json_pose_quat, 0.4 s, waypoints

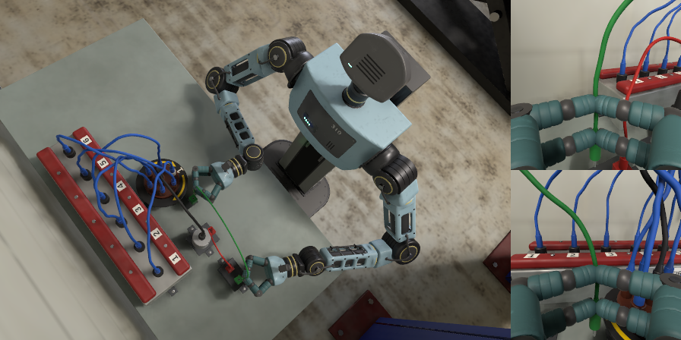R 519 -101 151, 99 -12 0, -12 -99 3, 0, tips 19 -4 108, 19 5 108, -19 7 108, -19 -7 108. L 564 187 148, 90 -43 -1, -43 -90 1, 0, tips 19 4 108, 19 -5 108, -19 -7 108, -19 6 108. Base. Camera 718 131 1263, -33 -14 -93, -76 63 17
{"right": {"position": [0.519, -0.101, 0.151], "rotation": [0.055, 0.706, -0.031, 0.705], "gripper": 0.000, "thumb": [0.019, -0.004, 0.108], "index": [0.019, 0.005, 0.108], "middle": [-0.019, 0.007, 0.108], "ring": [-0.019, -0.007, 0.108]}, "left": {"position": [0.564, 0.187, 0.148], "rotation": [0.160, 0.694, -0.154, 0.685], "gripper": 0.000, "thumb": [0.019, 0.004, 0.108], "index": [0.019, -0.005, 0.108], "middle": [-0.019, -0.007, 0.108], "ring": [-0.019, 0.006, 0.108]}, "base": [0.000, 0.000, 0.000]}

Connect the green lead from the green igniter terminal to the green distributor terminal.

{"right": {"position": [0.523, -0.102, 0.121], "rotation": [0.077, 0.705, -0.052, 0.703], "thumb": [0.019, 0.007, 0.097], "index": [0.019, -0.012, 0.091], "middle": [-0.019, -0.011, 0.091], "ring": [-0.019, 0.011, 0.091]}, "left": {"position": [0.566, 0.186, 0.126], "rotation": [0.158, 0.692, -0.151, 0.688], "thumb": [0.019, -0.004, 0.101], "index": [0.019, 0.008, 0.097], "middle": [-0.019, 0.005, 0.098], "ring": [-0.019, -0.005, 0.098]}}
